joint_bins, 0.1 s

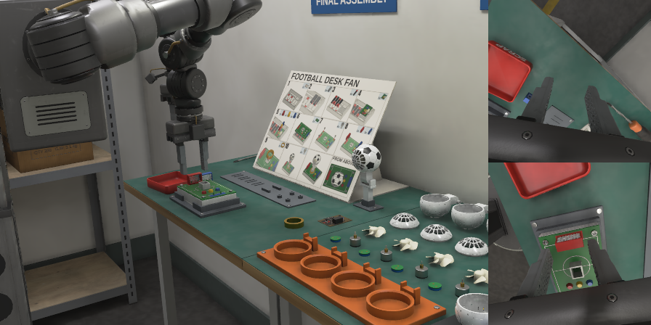R joints 103 -16 -114 103 -60 5 -71, 367 77 80, 0 0 -100, 99 16 0, 46. L joints 113 50 -120 129 -72 4 111, 415 334 141, 0 0 -100, 81 59 0, 42. Torso joints 726. Base. Camera -32 -1339 469, 34 91 -25, 93 -37 -6

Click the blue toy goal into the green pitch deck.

132 141 129 142 128 126 128 107 123 113 127 126 135 123 123 98 128 128 128 128
